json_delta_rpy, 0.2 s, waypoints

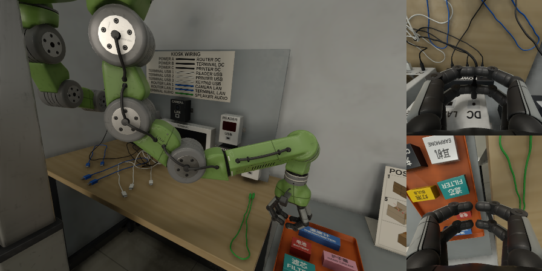R 339 -574 922, 5 0 -100, 17 99 0, 3, tips 19 -9 131, 18 10 130, -18 9 131, -18 -9 130. L 583 376 1045, 1 0 -100, 0 100 0, 0, tips 19 6 129, 18 -4 129, -18 -10 129, -18 11 129. Base. Camera -247 -581 1336, 85 46 -28, 49 -87 6

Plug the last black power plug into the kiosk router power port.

{"right": {"position": {"x": -0.1, "y": -0.1, "z": 0.0}, "thumb": {"thumb_x": 0.0, "thumb_y": -0.3, "thumb_z": -0.3}, "index": {"index_x": 0.0, "index_y": 0.2, "index_z": 0.2}, "middle": {"middle_x": 0.0, "middle_y": -0.4, "middle_z": -0.3}, "ring": {"ring_x": 0.0, "ring_y": -0.4, "ring_z": -0.2}}, "left": {"position": {"x": 4.2, "y": 0.4, "z": 0.3}, "thumb": {"thumb_x": -0.2, "thumb_y": -18.4, "thumb_z": -15.0}, "index": {"index_x": 0.0, "index_y": 27.0, "index_z": -23.4}, "middle": {"middle_x": 0.0, "middle_y": 28.2, "middle_z": -23.9}, "ring": {"ring_x": 0.0, "ring_y": -28.6, "ring_z": -23.0}}, "base": {"forward": 0.2, "left": 0.0, "turn_left": 0.0}}
